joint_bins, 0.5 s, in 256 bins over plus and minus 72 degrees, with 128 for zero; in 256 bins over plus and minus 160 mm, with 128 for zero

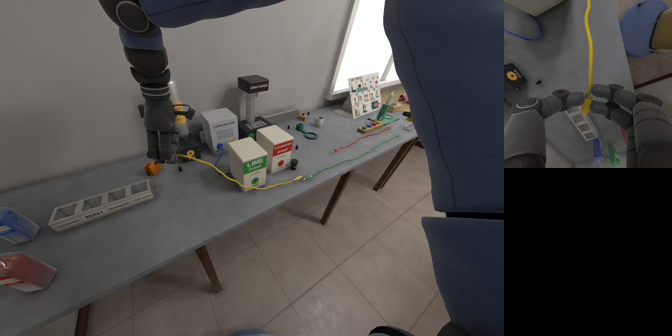R joints 127 7 -99 108 -66 31 19, 578 208 260, 0 12 -99, -100 3 0, 7, tips 0 -16 158, 15 14 160, -15 14 161. Torso joints 563. Base. Head -5 40. Camera 140 -8 568, 76 -6 -65, -8 -100 0

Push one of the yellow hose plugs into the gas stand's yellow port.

123 119 122 106 123 125 148 0 128 128 128 128 128 128 128 128 128 127 128 128 128 128 128
